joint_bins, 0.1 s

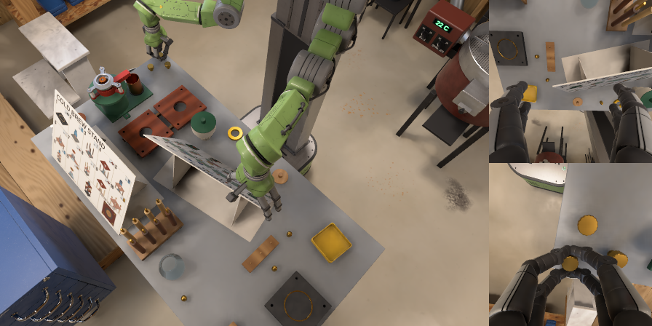R joints 55 -9 8 89 145 108 76, 261 -454 20, 0 0 -100, 97 25 0, 0, tips 19 -5 145, 18 5 146, -18 4 145, -18 -5 145. L joints 18 -9 87 34 121 147 -167, 502 332 313, 0 0 -100, 0 -100 0, 126, tips 18 74 147, 18 -74 147, -18 -74 147, -18 74 147. Torso joints 823. Base. Camera 762 533 1188, -31 -29 -90, -72 70 3

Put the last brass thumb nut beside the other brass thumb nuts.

128 128 128 128 128 128 128 38 128 126 128 128 130 129 128 130 129 128 125 129 128 128 128 128 128 128 128 255 128 128 128 128 128 128 128 128 128 128 128 128 128 128 128 128
